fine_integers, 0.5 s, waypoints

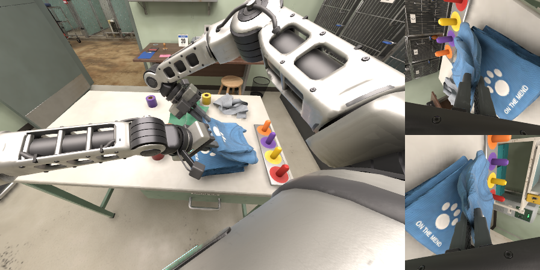R 422 -221 994, -51 -54 -67, -23 -66 72, 7. L 311 -183 994, 4 -74 -67, 23 66 -72, 7. Base. Head -29 49. Camera 109 -37 1325, 58 -32 -75, -48 -88 0
42190,-22131,99382,22934,-5510,-5294,692,31071,-18270,99366,2981,27341,-12096,686,0,0,0,-4981,8503

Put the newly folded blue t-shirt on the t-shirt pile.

43148,-19232,95327,22925,-5495,-5279,495,31972,-15292,95347,2965,27349,-12094,473,-24,1,0,-4956,8503
